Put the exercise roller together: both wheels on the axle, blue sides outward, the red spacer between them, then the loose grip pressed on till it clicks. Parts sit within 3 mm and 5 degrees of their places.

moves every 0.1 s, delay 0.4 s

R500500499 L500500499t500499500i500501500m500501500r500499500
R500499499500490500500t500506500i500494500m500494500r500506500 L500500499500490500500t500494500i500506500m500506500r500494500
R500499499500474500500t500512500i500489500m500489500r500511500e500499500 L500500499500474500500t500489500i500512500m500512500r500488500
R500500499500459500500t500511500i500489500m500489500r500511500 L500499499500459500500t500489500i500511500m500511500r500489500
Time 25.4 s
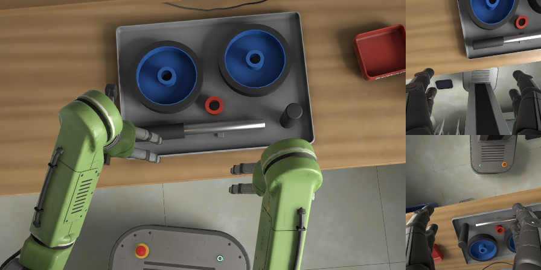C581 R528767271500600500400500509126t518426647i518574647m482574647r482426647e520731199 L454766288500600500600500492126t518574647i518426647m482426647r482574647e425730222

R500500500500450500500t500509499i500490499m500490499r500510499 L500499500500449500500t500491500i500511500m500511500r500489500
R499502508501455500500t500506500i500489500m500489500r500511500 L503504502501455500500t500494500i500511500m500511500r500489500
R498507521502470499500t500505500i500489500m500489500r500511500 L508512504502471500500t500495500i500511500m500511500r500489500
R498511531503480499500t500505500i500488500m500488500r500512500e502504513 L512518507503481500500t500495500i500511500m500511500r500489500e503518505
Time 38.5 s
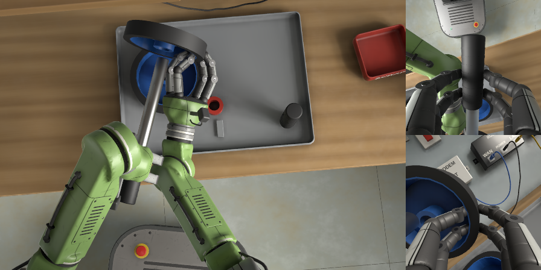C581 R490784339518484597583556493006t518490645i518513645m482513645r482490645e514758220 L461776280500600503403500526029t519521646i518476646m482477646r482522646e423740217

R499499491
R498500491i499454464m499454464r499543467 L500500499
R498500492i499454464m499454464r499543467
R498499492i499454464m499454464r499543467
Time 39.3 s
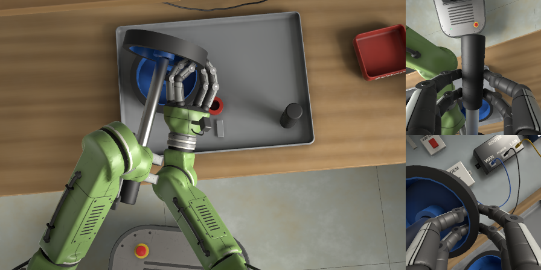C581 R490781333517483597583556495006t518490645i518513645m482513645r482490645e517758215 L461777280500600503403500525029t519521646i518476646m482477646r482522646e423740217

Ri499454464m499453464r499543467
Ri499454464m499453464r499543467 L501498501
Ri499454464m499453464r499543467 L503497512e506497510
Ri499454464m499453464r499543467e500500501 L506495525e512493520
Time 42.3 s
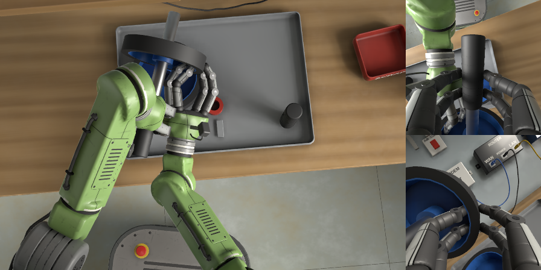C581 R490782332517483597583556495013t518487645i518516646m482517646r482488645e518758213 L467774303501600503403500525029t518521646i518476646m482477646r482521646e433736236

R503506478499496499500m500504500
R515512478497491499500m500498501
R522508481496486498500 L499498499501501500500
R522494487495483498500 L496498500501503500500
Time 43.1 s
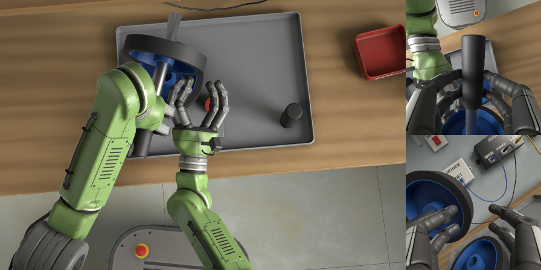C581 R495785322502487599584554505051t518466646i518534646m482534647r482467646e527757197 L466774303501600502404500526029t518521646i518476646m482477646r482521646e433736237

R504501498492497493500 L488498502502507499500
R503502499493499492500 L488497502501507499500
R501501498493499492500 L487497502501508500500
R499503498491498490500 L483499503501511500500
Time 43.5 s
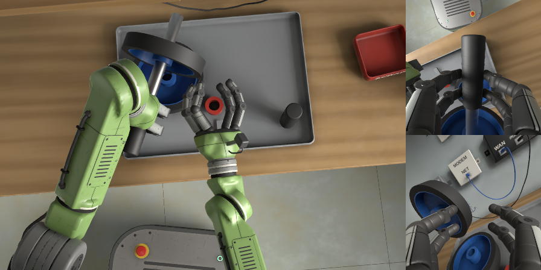C581 R499780320483497598585550516051t518466646i518534646m482534647r482467646e526756187 L462774305501600502406500535029t518521646i518477646m482477646r482521646e432735236

R499505499489497487500 L479498504502513500500t500465481r500452465
R499506499488497485500 L476498505502514500500
R499505499488496486500 L476499504501514500500
R500506499488496486500 L477498505501514500500
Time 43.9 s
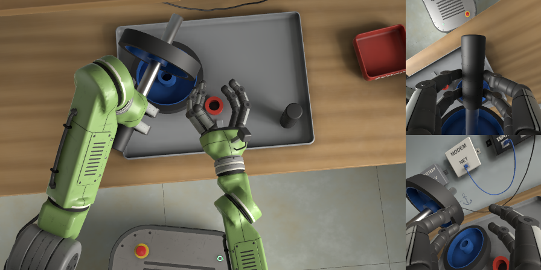C581 R501781320482511598590541512051t518466646i518534646m482534647r482467646e526754186 L457774306501600502411500546029t518521646i518476646m482477646r482521646e430734236

R500506500487496486500 L477498505501514500500
R500506500487495486500 L477498505501514500500
R500506499487494486500 L476498504501514500500
R500506499487494486500 L476498504501514500500e495501504
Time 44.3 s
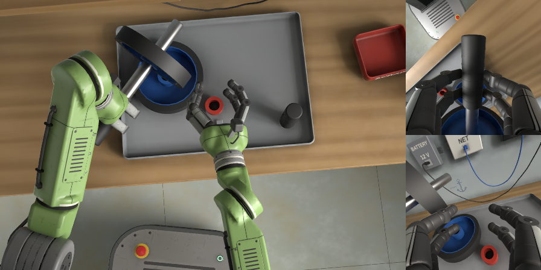C581 R500785320481531593596524511051t518466646i518534646m482534647r482467646e525752187 L447774308502600502422500563029t518521646i518477646m482477646r482521646e428733235

R500506500487493487500 L477498504501514500500e495504506
R500507500487493487500 L477498505501515500500
R500507500487492487500 L477498505501515500500
R500507500487491488500 L477498505501514499500
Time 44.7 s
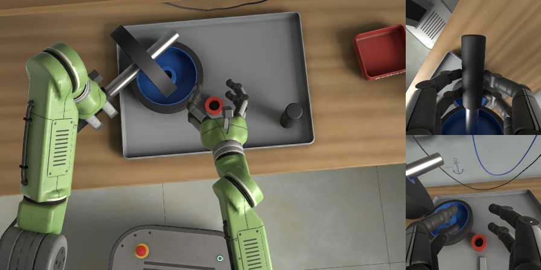C581 R500789320484554582598504517051t518466646i518534646m482534647r482467646e524751192 L436774311502600502439500580029t518521646i518477646m482477646r482521646e426732236

R500506500487491489500 L477498505501514499500
R500506500486491490500 L477498504501514500500e494500508
R500507500486491490500 L477498504501514500500
R500507500486490490500 L477498505501514500500
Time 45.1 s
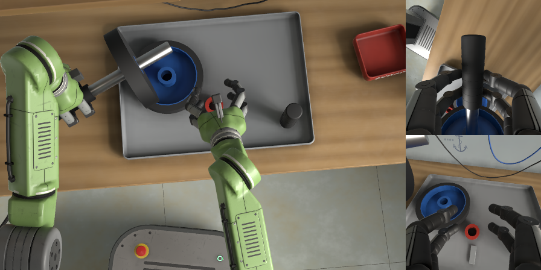C581 R500792320486571569595491529051t518466646i518534646m482534647r482467646e523750201 L426774314502600501458499591029t518521646i518477646m482477646r482521646e423731238

R500507500487489491500 L477498505500514500500
R500507500486489492500 L477498505500514499500
R500506500486489492500 L477498504500514499500
R500506500486489492500 L479498504501513500500
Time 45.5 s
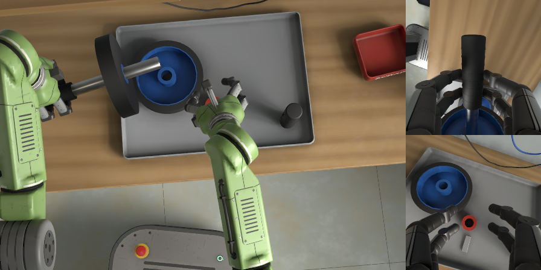C581 R500796320489584554589485542051t518466646i518534646m482534647r482467646e521748212 L417774316502600501475499597029t518521646i518477646m482477646r482521646e421731241

R500507500486488493500 L483498503501511500500
R500507500486488494500 L487498502500509499500t501465482m500551467
R500507500486488495500 L490498501500507499500
R500507501486489496500 L495498500
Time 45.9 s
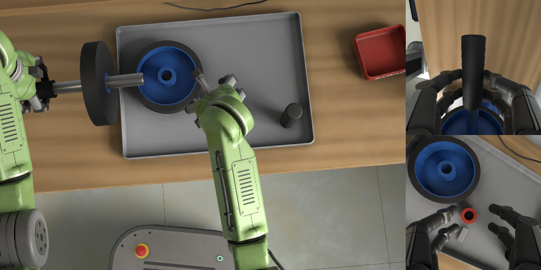C581 R500799320492594534579485559051t518466646i518534646m482534647r482467646e519746224 L407774319502600500496500600029t518521646i518477646m482477646r482521646e418728244

R501507500488490496500 L499499499500501499500
R501505499491492497500 L501498498
R500503499493494498500
hold
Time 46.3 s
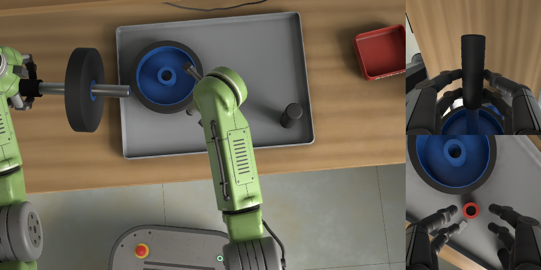C581 R500803320496599513566492575051t518466646i518534646m482534647r482467646e516742237 L402774320501600501508499600029t519521646i518476646m482477646r482521646e417727246

hold
R501499498500500500500
L501498499499500499500
hold
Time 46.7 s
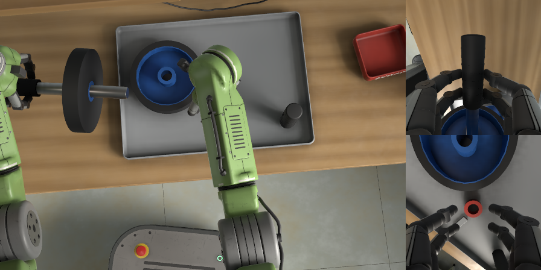C581 R500805320500600500558500582051t518466646i518534646m482534647r482467646e515739244 L402774320502600500509499600029t519521646i518476646m482477646r482521646e417727246

hold
hold
hold
hold
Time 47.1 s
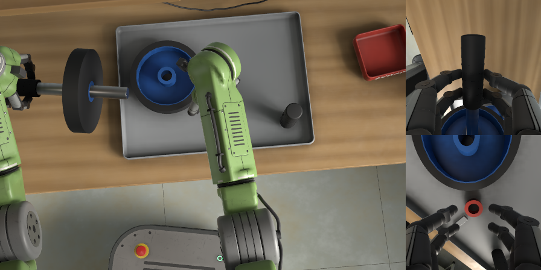C581 R500805320500600500557500582051t518466646i518534646m482534647r482467646e515739244 L402774320502600500508500600029t519521646i518476646m482477646r482521646e417727246

hold
L501497498
hold
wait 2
R501514499t500504501i500496501m500495500r500504501
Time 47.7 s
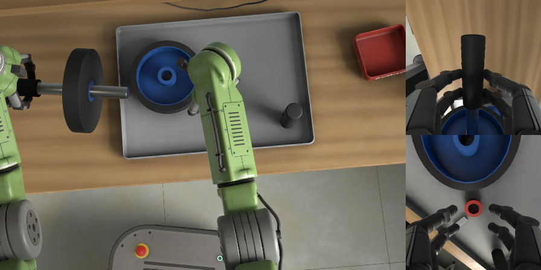C581 R500805320500600500557500582051t518466646i518534646m482534647r482467646e515739244 L402774320501600500508500600029t519521646i518476646m482477646r482521646e417727246

R501528499
R501529499t500505500i500495500m500495500r500505500
R500520499t500506500i500495500m500495500r500505500
R500510499t500506500i500495500m500495500r500506500
Rt500505500i500495500m500495500r500505500
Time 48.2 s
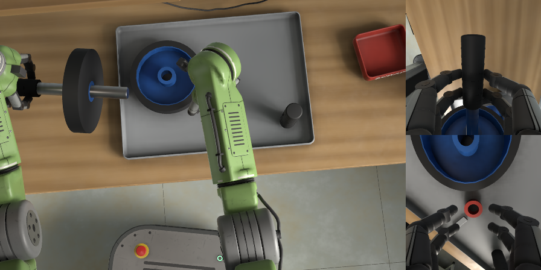C581 R500809320500600499557501582047t518469647i518532647m482531647r482468647e515741244 L402774320501600500508500600029t519521646i518476646m482477646r482521646e417727246

Rt500505500i500495500m500495500r500505500 L501498498
Rt500505500i500495500m500495500r500505500 Lt499466483i500551466r500452464
Rt500505500i500495500m500495500r500505500
Rt500505500i500495500m500494500r500505500
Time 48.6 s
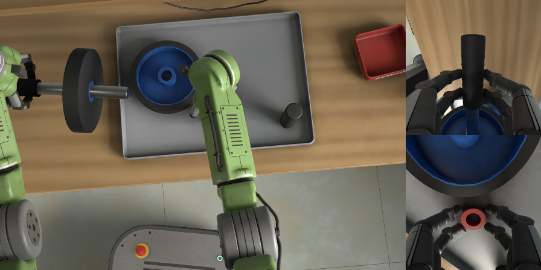C581 R500816320500600500557500582033t518476647i518525647m482525647r482475647e515742245 L402774320501600499508500600029t519521646i518476646m482477646r482521646e417727246

Rt500501500i500499500m500498500r500501500
Rt500514494i500479492m500478491r500521491
Rt500528485i500461478m500460477r500539477
Rt500537477i500452465m500451464r500549465
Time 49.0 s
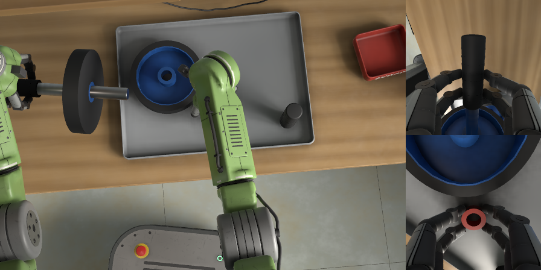C581 R500816320500600500557500582024t518481647i518521647m482521647r482479647e515742245 L402774320502600500508500600029t518521646i518477646m482477646r482521646e417727246

R501497499t499535478i500454467m500453466r500546467
R500487498501500502500m500455468r500545468
R498476498501500505500
R491467497501500510500t497532480m500455467
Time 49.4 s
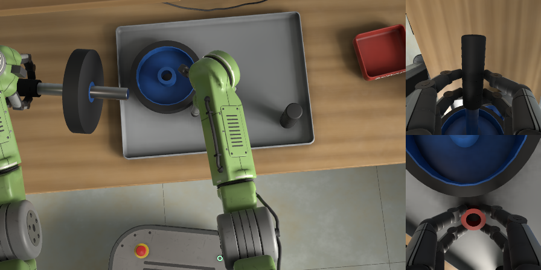C581 R500816320500600500557500582017t520484646i518517646m482516646r482483645e515742245 L402774320501600500508500600029t518521646i518477646m482477646r482521646e417727246

R485463494500500515500
R481466493500500518500
R480472493501500519500
R482477494501500519500
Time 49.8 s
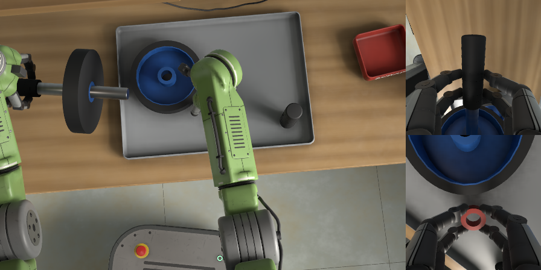C581 R499810320495600501557502582015t521486645i518517646m482516645r482484645e516741242 L402774320502600499508500600029t518521646i518477646m482477646r482521646e417727246

R483479494501500519500
R485481495501500519500
R487483495501499519500i501453466m501455467r501545468
R490485495501499519500
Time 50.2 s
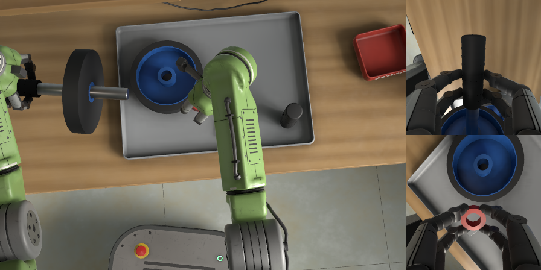C581 R490796317470595503555515582015t521486645i518517646m482516645r482484645e518738238 L402774320502600499508500600029t518521646i518477646m482477646r482521646e417727246

R491488495501500519500
R492490496501500519500i501453466m501455467r501545468
R493491497501500519500i501453466m501455467r501545468
R493491496501500519500i501453466m502455467r502545468
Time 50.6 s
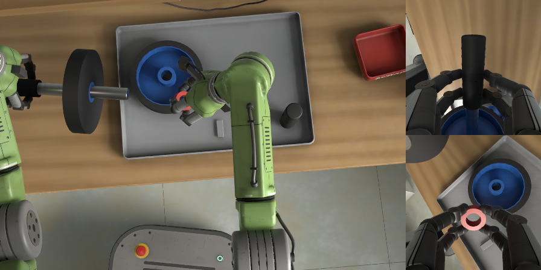C581 R483788316445584504549528583015t521486645i518517646m482516645r482484645e521738235 L402774320502600499508500600029t518521646i518477646m482477646r482521646e417727246

R493491496501500519500t496532480i502453466m502455467r502545468
R493491496501500519500i502453466m502455467r502545468
R492491497501500519500i502453466m502455467r502545468
R492491496501500519500i502453466m502455467r502545468
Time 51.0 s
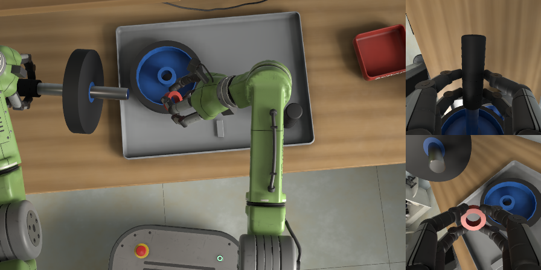C581 R479784315425566505540539583015t521486645i518517646m482516645r482484645e523740234 L402774320501600500508500600029t518521646i518477646m482477646r482521646e417727246

R492492496501500518500i502453466m502455467r502545468
R493492497501500518500i502453466m502455467r502545468
R493491497501500518500i502453466m502455467r502545468
R494493496501500516500i502453466m502455467r502545468
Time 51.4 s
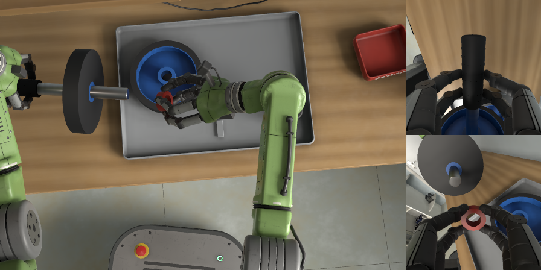C581 R475779314410543506528547584016t520485645i518517646m482516645r482484645e524742233 L402774320501600500508500600029t518521646i518477646m482477646r482521646e417727246

R495494497501500512500i502453466m502455467r502545468
R497496498501500507500i502453466m502455467r502545468
R498498498500500504500i502453466m502455467r502545468
Ri502453466m502455467r503545468
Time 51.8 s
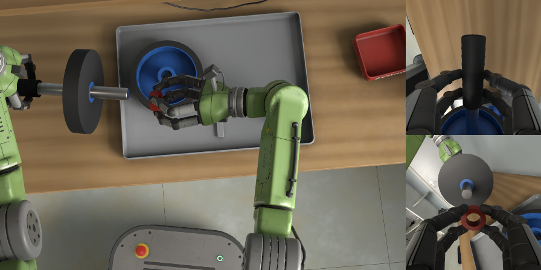C581 R472775313402518507515551585016t520485645i518517646m482516645r482484645e525744234 L402774320501600500508500600029t518521646i518477646m482477646r482521646e417727246

R500499499i503453466m503455467r503545468
Ri503453465m503455467r503545468
Ri503453465m503455467r503545468
R500499499i503453465m503455467r503545468
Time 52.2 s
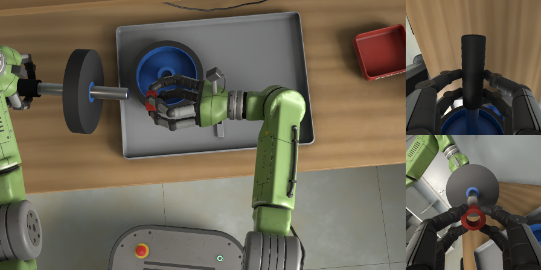C581 R470774312401508507510552585016t520485645i518517646m482516645r482484645e524745235 L402774320501600500508500600029t518521646i518477646m482477646r482521646e417727246

R495495501i503453465m503455467r503545468
R489492503501501499500i503453465m503455467r503545468
R486492504501502499500i503453465m503455467r503545468
R485494503i503453465m503455467r503545468
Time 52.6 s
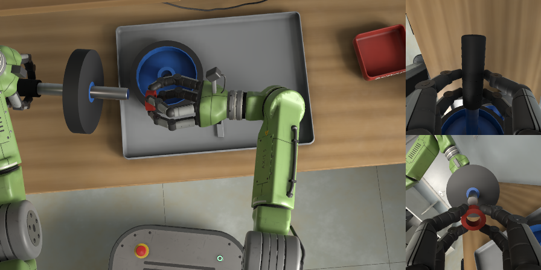C581 R470774313401508507510552585016t520485645i518517646m482516645r482484645e524745235 L402774320501600500508500600029t518521646i518477646m482477646r482521646e417727246

R487496501500501500500i503453465m503455467r503545468
R490498500i503453465m503455467r503545468 Li500550467r500452463
R493500499i503453465m503455467r503545468
R494500499i503453465m503455467r503545468
